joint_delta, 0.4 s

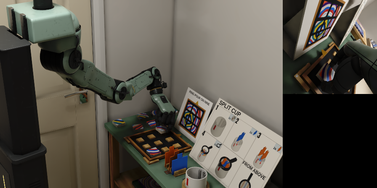R joints -23 44 43 -33 -108 100, 660 126 847, -21 -2 -98, 8 -100 0, 29, tips 19 23 149, 19 88 150, 8 54 76, -13 51 67. Torso joints 679. Camera -564 -1308 1962, 54 71 -44, 80 -60 1

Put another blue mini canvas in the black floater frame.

R500501479504522509485t501510499i501490499m500500500r500500500
